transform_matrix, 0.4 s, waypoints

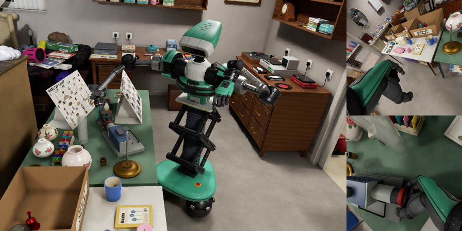R 497 -379 798, -16 88 -45, 56 -30 -77, 38, tips 15 10 124, 15 83 125, 7 44 74, -10 40 64, -22 39 59. L 479 325 1145, 0 0 -100, -100 -1 0, 37, tips 15 -11 124, 15 -83 126, 6 -43 74, -10 -40 66, -21 -39 60. Base. Camera 1626 724 1701, -77 -43 -46, -52 85 8
right matrix: 0.812 0.561 -0.160 0.497 0.377 -0.296 0.878 -0.379 0.445 -0.773 -0.452 0.798; gripper: 0.038; thumb: 0.015 0.010 0.124; index: 0.015 0.083 0.125; middle: 0.007 0.044 0.074; ring: -0.010 0.040 0.064; little: -0.022 0.039 0.059
left matrix: 0.011 -1.000 0.003 0.479 -1.000 -0.011 -0.005 0.325 0.005 -0.003 -1.000 1.145; gripper: 0.037; thumb: 0.015 -0.011 0.124; index: 0.015 -0.083 0.126; middle: 0.006 -0.043 0.074; ring: -0.010 -0.040 0.066; little: -0.021 -0.039 0.060
base: 0.000 0.000 0.000

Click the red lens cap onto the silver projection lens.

right matrix: 0.811 0.563 -0.158 0.498 0.378 -0.300 0.876 -0.385 0.446 -0.770 -0.456 0.810; middle: 0.007 0.043 0.073; ring: -0.010 0.040 0.066; little: -0.021 0.039 0.059
left matrix: 0.012 -1.000 0.005 0.478 -1.000 -0.012 -0.004 0.325 0.004 -0.005 -1.000 1.145; gripper: 0.038; thumb: 0.014 -0.011 0.124
